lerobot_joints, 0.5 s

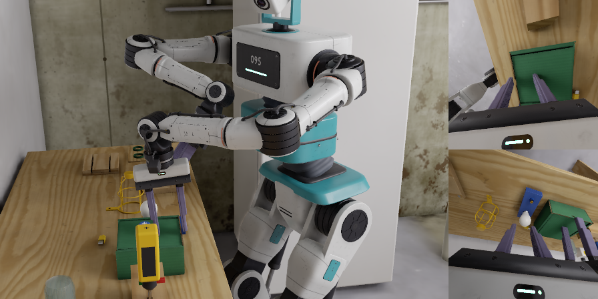R joints 94 11 -107 126 -122 98 133, 395 -48 152, 55 -14 -82, 26 96 1, 40. L joints 79 25 -89 86 84 -90 -53, 470 111 89, -9 4 -99, 91 -40 -10, 55. Torso joints 325. Base. Camera 1025 1291 744, -49 -81 -33, -86 52 -1
{"right_j1.pos": 94.3, "right_j2.pos": 10.9, "right_j3.pos": -106.7, "right_j4.pos": 125.9, "right_j5.pos": -122.4, "right_j6.pos": 97.6, "right_j7.pos": 132.6, "right_grip.pos": 31, "left_j1.pos": 78.5, "left_j2.pos": 25.0, "left_j3.pos": -88.7, "left_j4.pos": 85.9, "left_j5.pos": 83.6, "left_j6.pos": -90.2, "left_j7.pos": -52.5, "left_grip.pos": 43, "t1.pos": 324.5, "forward.pos": 0.0, "left.pos": 0.0, "turn_left.pos": 0.0}

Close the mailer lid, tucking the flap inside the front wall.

{"right_j1.pos": 94.4, "right_j2.pos": 10.9, "right_j3.pos": -106.6, "right_j4.pos": 126.0, "right_j5.pos": -122.2, "right_j6.pos": 97.7, "right_j7.pos": 132.5, "right_grip.pos": 31, "left_j1.pos": 86.1, "left_j2.pos": 28.4, "left_j3.pos": -86.1, "left_j4.pos": 86.9, "left_j5.pos": 90.0, "left_j6.pos": -96.6, "left_j7.pos": -55.0, "left_grip.pos": 43, "t1.pos": 323.2, "forward.pos": 0.0, "left.pos": 0.0, "turn_left.pos": 0.0}
